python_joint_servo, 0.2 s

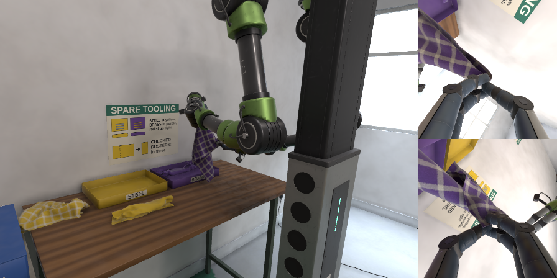R joints -16 -31 100 32 5 -82, 423 -61 1078, 71 68 17, -60 46 65, 0, tips 0 -1 141, 12 5 144, -12 2 143. L joints -9 -25 123 -57 29 -85, 460 18 1252, 57 -80 -21, 50 13 85, 0, tips 0 -1 141, 12 -5 147, -12 0 145. Torso joints 839. Base. Camera -430 777 1344, 73 -66 -21, -66 -75 4
right.servo_j([-0.280, -0.540, 1.754, 0.561, 0.081, -1.430])
right.gripper.move(0.000)
right.move_thumb(0.000, -0.001, 0.141)
right.move_index(0.012, 0.005, 0.144)
right.move_middle(-0.012, 0.002, 0.143)
left.servo_j([-0.156, -0.436, 2.155, -0.991, 0.499, -1.485])
left.gripper.move(0.000)
left.move_thumb(0.000, -0.001, 0.141)
left.move_index(0.012, -0.005, 0.147)
left.move_middle(-0.012, 0.000, 0.145)
torso.move(0.839)
base.move(0.000, 0.000, 0.000)

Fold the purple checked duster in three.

right.servo_j([-0.236, -0.551, 1.791, 0.507, 0.021, -1.448])
right.move_thumb(0.000, 0.013, 0.132)
right.move_index(0.012, -0.008, 0.138)
right.move_middle(-0.012, -0.009, 0.137)
left.servo_j([-0.167, -0.455, 2.166, -0.970, 0.455, -1.519])
left.move_thumb(0.000, -0.017, 0.131)
left.move_index(0.012, 0.015, 0.136)
left.move_middle(-0.012, 0.015, 0.136)
